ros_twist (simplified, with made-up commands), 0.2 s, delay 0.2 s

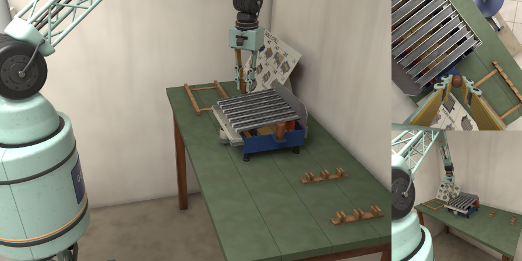R 780 480 159, 0 0 -100, -72 70 0, 28. Base. Camera 337 -987 795, 13 86 -49, 99 -17 -3

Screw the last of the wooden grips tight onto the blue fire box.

twist: {linear: {x: -0.001, y: 0.003, z: 0.000}, angular: {x: 0.00, y: 0.00, z: 0.30}}
gripper: {position: 0.038}
cmd_vel: {linear: {x: 0.000, y: 0.000}, angular: {z: 0.00}}
